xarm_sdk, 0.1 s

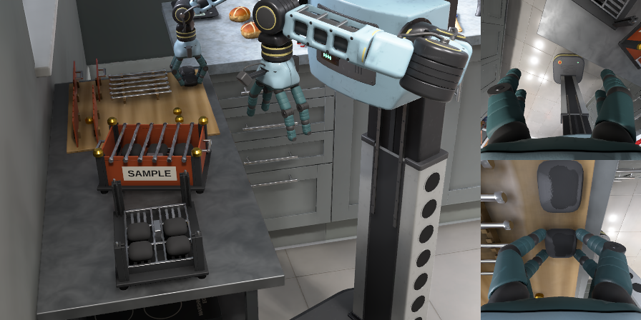R 129 -681 31, 0 0 -100, -91 42 0, 40, tips 19 -28 131, 19 28 131, -19 28 131, -19 -28 131. L 397 108 296, 0 0 -100, 0 -100 0, 112, tips 19 66 131, 19 -66 131, -19 -66 131, -19 66 131. Base. Camera 1172 1101 960, -48 -71 -51, -81 58 -4
right.set_servo_cartesian([128.9, -680.8, 30.9, 179.9, -0.3, -114.8])
right.set_gripper_position(302)
right.move_thumb(19.0, -27.6, 131.1)
right.move_index(18.6, 28.3, 131.2)
right.move_middle(-18.6, 27.6, 131.4)
right.move_ring(-18.6, -27.7, 131.0)
left.set_servo_cartesian([397.0, 108.5, 296.0, -180.0, 0.1, 0.1])
left.set_gripper_position(850)
left.move_thumb(18.6, 66.1, 131.0)
left.move_index(18.6, -66.1, 131.0)
left.move_middle(-18.6, -66.1, 131.0)
left.move_ring(-18.6, 66.1, 131.0)
base.move(0.0, 0.0, 0.0)

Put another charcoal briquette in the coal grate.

right.set_servo_cartesian([128.7, -681.0, 30.8, 179.9, -0.3, -114.8])
right.set_gripper_position(165)
right.move_thumb(19.0, -11.4, 126.0)
right.move_index(18.6, 3.8, 123.1)
right.move_middle(-18.6, 3.1, 123.1)
right.move_ring(-18.6, -4.4, 123.0)
left.set_servo_cartesian([397.1, 108.3, 296.0, -179.9, 0.1, 0.1])
